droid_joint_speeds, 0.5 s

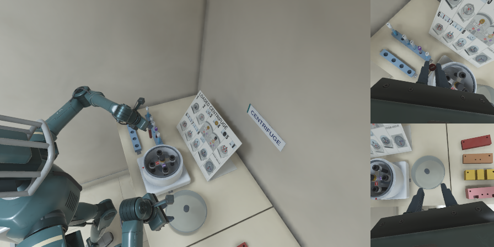R joints 103 71 -78 133 -97 91 62, 409 -263 250, 50 0 -87, -1 -100 0, 43. L joints 97 35 -78 106 -115 101 81, 531 154 256, 54 16 -83, 28 -96 0, 16. Torso joints 345. Base. Camera 300 -518 1050, 37 55 -75, 85 -52 3

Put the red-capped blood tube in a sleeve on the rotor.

[0.00, 0.00, 0.00, 0.00, 0.00, 0.00, 0.00, 0.61, 0.04, -0.39, -0.01, 0.11, 0.09, -0.05, 0.05, 1.00, -0.001, 0.000, 0.000, 0.000]
